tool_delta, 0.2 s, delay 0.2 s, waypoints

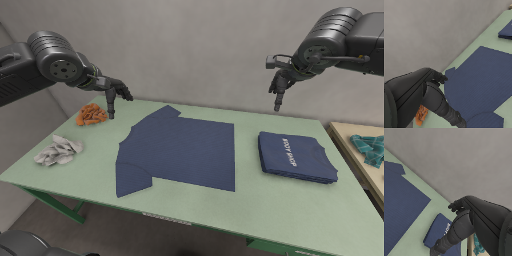R 245 244 389, 0 100 0, 25 0 97, 81, tips 13 -10 103, 18 89 104, 3 90 105, -11 90 102, -24 88 86. L -221 277 393, 0 100 0, -25 0 -97, 81, tips 13 10 103, 18 -89 104, 3 -90 105, -11 -90 102, -24 -88 86. Base. Head 14 43. Camera 1516, 0 68 73, 100 0 0

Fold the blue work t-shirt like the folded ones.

R499501500500500500500 L502500499500500500500 B521547511
